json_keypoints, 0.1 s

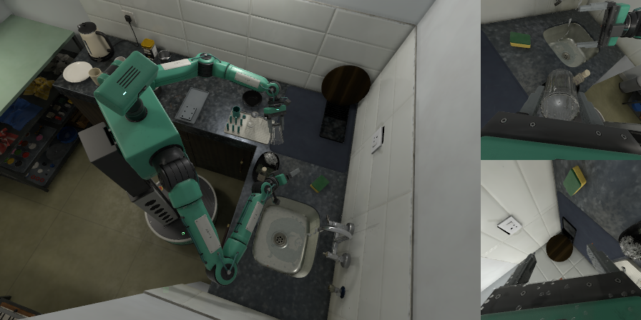R 558 -411 1086, 92 6 -38, -38 36 -85, 95. L 639 -178 1115, -25 -68 -69, -97 13 22, 61. Base. Camera 64 -646 2223, 26 34 -91, 84 -54 4
{"right": {"points": [447.7, -418.4, 1131.6, 580.1, -431.9, 1135.1, 536.9, -390.0, 1036.9]}, "left": {"points": [668.7, -97.0, 1197.9, 599.7, -172.9, 1123.5, 678.4, -183.2, 1105.6]}, "base": [0.0, 0.0, 0.000]}

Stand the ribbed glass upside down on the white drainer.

{"right": {"points": [457.6, -444.0, 1123.8, 584.6, -483.7, 1120.6, 540.6, -449.1, 1019.9]}, "left": {"points": [670.0, -84.8, 1196.3, 613.5, -141.1, 1099.8, 683.8, -146.9, 1088.5]}, "base": [0.0, -0.1, -0.001]}
